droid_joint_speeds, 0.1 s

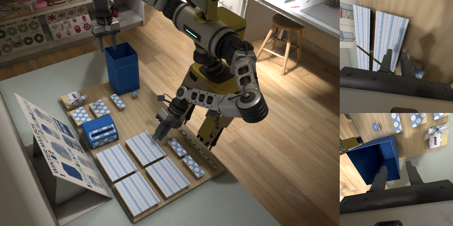R joints 126 49 -110 109 -66 91 -30, 403 -209 252, 0 0 -100, 100 -7 0, 44. L joints 95 58 -123 136 -151 68 7, 410 206 63, 62 0 -79, -79 0 -62, 21. Torso joints 380. Base. Camera 854 924 1018, -41 -59 -70, -83 56 2

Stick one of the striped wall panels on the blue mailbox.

[-0.06, 0.02, -0.02, 0.04, -0.06, -0.06, 0.02, 0.60, -0.03, -0.03, 0.01, -0.08, 0.00, -0.05, -0.02, 0.81, 0.000, 0.000, 0.000, 0.00]
